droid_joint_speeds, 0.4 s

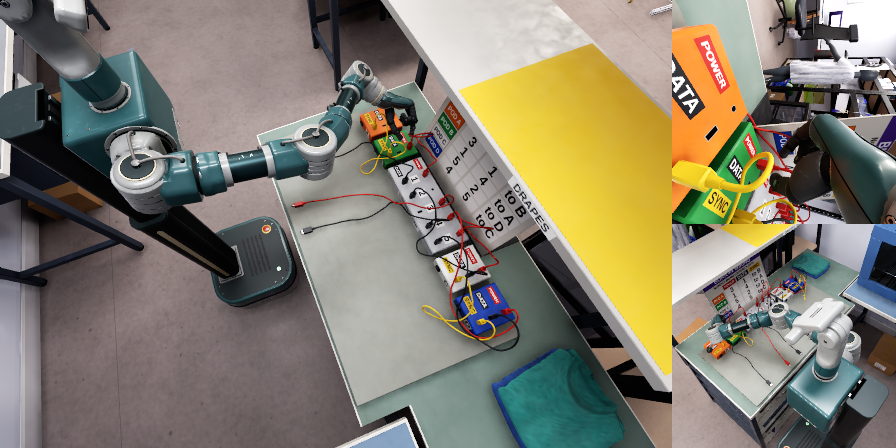R joints 78 4 -96 57 25 -88 44, 709 -63 915, 4 -74 -67, 100 3 2, 12, tips 15 28 124, 15 66 125, 6 44 74, -10 40 66, -22 39 59. Torso joints 704. Base. Camera 324 -592 1723, 9 37 -92, 93 -35 -5

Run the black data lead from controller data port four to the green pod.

[0.12, 0.89, 0.23, 1.37, 0.28, 0.20, 0.00, 0.87, 0.000, 0.000, 0.000, 0.000, 0.000, 0.000, 0.000, 0.000, 0.000, 0.000, 0.000, 0.000, 0.000, 0.000, 0.000, -0.001, 0.000, 0.000, 0.000]
